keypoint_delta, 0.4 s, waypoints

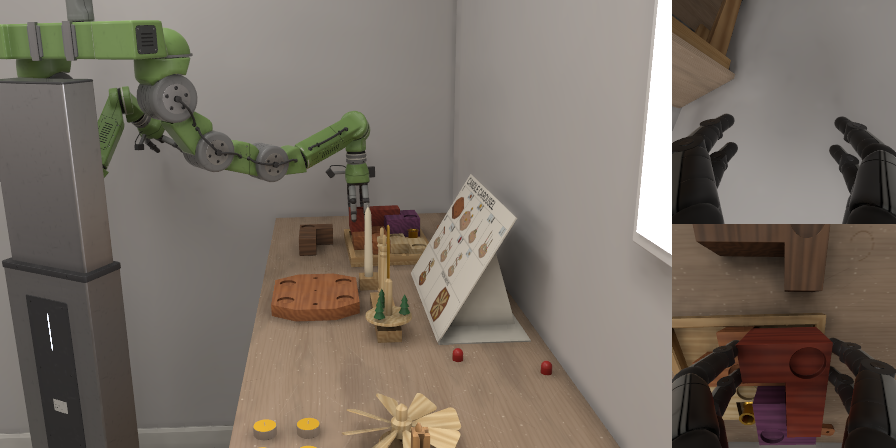R 54 540 2034, 3 100 0, -6 0 100, 92, tips 18 -53 148, 18 55 147, -18 55 147, -18 -53 148. L -528 365 2252, 41 65 65, -85 0 53, 112, tips 18 64 147, 18 -64 147, -18 -64 147, -18 64 146. Base. Camera 638, -1 27 96, 100 2 0

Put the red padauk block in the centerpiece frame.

R501509499499499515501499485t500526498i500459496m500459496r500539496 L500500500495500502503500497t500500500i500500501m500500501r500500500 B500500500
